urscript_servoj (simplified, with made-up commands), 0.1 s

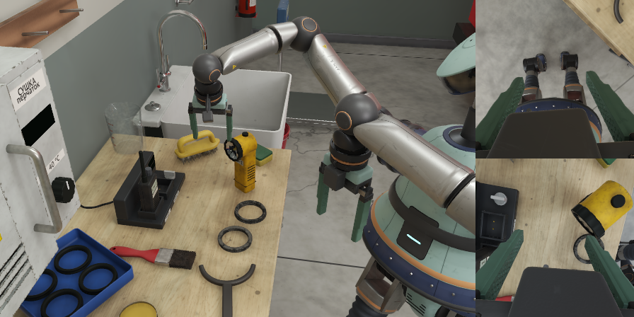R joints -2 127 -3 94 -66 93 -47, 323 -527 223, -17 -23 -96, -76 65 -2, 80. L joints 120 3 -81 83 -61 103 -94, 345 -47 282, 0 0 -100, 0 -100 0, 80. Torso joints 364. Camera 868 371 868, -47 -67 -57, -82 57 0
right: servoj([-0.0388, 2.2159, -0.0511, 1.6482, -1.1534, 1.6257, -0.8276])
right: rq_move(1)
left: servoj([2.0869, 0.0496, -1.4172, 1.4429, -1.0687, 1.7910, -1.6493])
left: rq_move(0)
set_torso([0.364])

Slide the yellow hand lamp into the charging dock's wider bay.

right: servoj([0.0327, 2.2108, -0.1135, 1.6631, -1.1143, 1.6501, -0.7000])
